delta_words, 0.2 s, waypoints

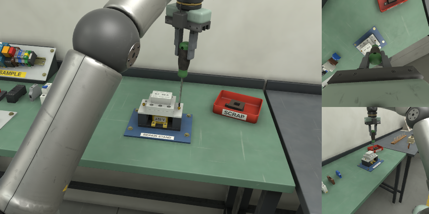R 76 289 733, 0 100 0, 77 0 -64, 31. Camera 535, 2 54 84, 100 -4 0

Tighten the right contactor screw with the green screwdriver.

R down 7 close 9
